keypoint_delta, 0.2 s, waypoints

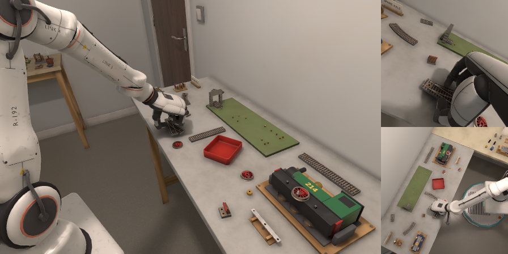R -122 525 847, -9 98 18, 91 0 41, 16, tips 24 39 155, 25 92 157, 9 62 93, -14 58 83, -30 58 75. Base. Camera 541, -5 54 84, 100 8 0

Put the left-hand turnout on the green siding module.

R541481514512500507484500496t501516494i503484493m500501497r499501497l500501498
